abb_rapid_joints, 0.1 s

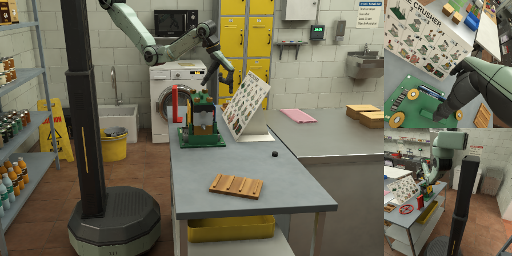R joints 46 43 78 13 -103 -35, 563 -441 1109, -27 2 -96, 95 -13 -27, 81, tips 20 -12 148, 20 123 149, 8 53 90, -13 48 79. Torso joints 783. Base. Camera 238 -1971 1460, 13 93 -33, 99 -13 0
MoveAbsJ [46.4,42.7,77.6,12.6,-102.5,-34.6], vmax, fine, tool0;
g_MoveTo 80.5;
Set_thumb [19.7,-11.9,147.8];
Set_index [19.6,122.7,149.1];
Set_middle [8.2,52.7,89.6];
Set_ring [-13.5,48.5,79.4];
Set_torso [783.3];
Set_base [0.0,0.0,0.0];

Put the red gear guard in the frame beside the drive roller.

MoveAbsJ [45.0,38.0,87.0,11.8,-104.3,-27.9], vmax, fine, tool0;
g_MoveTo 81.0;
Set_thumb [20.0,-11.9,148.2];
Set_index [19.6,124.1,148.6];
Set_middle [8.1,52.3,90.2];
Set_ring [-13.5,48.5,78.9];
Set_base [-0.2,0.0,0.0];
